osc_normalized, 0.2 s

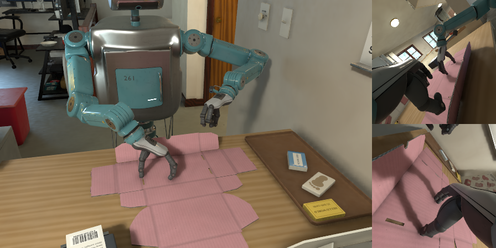R 618 24 15, 15 -2 -99, 22 97 1, 79, tips 12 0 124, 18 97 124, 4 92 125. L 495 218 99, 34 -30 -89, -65 61 -45, 28, tips 16 -17 106, 16 -77 108, 6 -43 75. Base. Camera 1363 -27 593, -87 17 -47, 18 98 1

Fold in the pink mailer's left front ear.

[0.000, 0.000, 0.000, 0.000, 0.000, 0.000, -0.59, 0.000, 0.000, 0.000, 0.000, 0.000, 0.000, 0.000, 0.000, 0.000, 0.000, 0.018, 0.004, -0.004, -0.005, -0.011, 0.42, 0.000, 0.000, 0.000, 0.000, 0.000, 0.000, 0.000, 0.000, 0.000, 0.000, 0.000, 0.000]
